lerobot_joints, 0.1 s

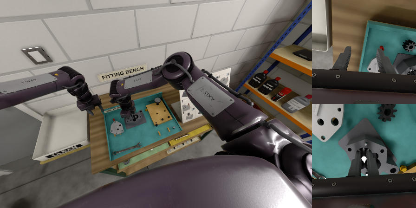R joints 94 -7 -126 64 -58 18 103, 520 39 874, 0 0 -100, 88 -47 0, 11. L joints 101 29 -125 71 -63 18 -35, 587 235 929, 0 -1 -100, 19 -98 1, 52. Torso joints 786. Base. Camera 130 -19 1489, 58 -18 -79, -29 -96 0
{"right_j1.pos": 93.7, "right_j2.pos": -7.1, "right_j3.pos": -125.9, "right_j4.pos": 64.0, "right_j5.pos": -57.9, "right_j6.pos": 18.2, "right_j7.pos": 103.3, "right_grip.pos": 10, "left_j1.pos": 100.6, "left_j2.pos": 28.5, "left_j3.pos": -125.4, "left_j4.pos": 71.3, "left_j5.pos": -63.2, "left_j6.pos": 18.0, "left_j7.pos": -34.9, "left_grip.pos": 47, "t1.pos": 786.3, "forward.pos": 0.0, "left.pos": 0.0, "turn_left.pos": 0.0}

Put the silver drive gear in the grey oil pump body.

{"right_j1.pos": 93.7, "right_j2.pos": -7.1, "right_j3.pos": -125.9, "right_j4.pos": 64.0, "right_j5.pos": -57.9, "right_j6.pos": 18.2, "right_j7.pos": 103.3, "right_grip.pos": 20, "left_j1.pos": 100.6, "left_j2.pos": 28.5, "left_j3.pos": -125.4, "left_j4.pos": 71.3, "left_j5.pos": -63.2, "left_j6.pos": 18.0, "left_j7.pos": -34.9, "left_grip.pos": 47, "t1.pos": 786.3, "forward.pos": -0.1, "left.pos": 0.1, "turn_left.pos": 0.0}
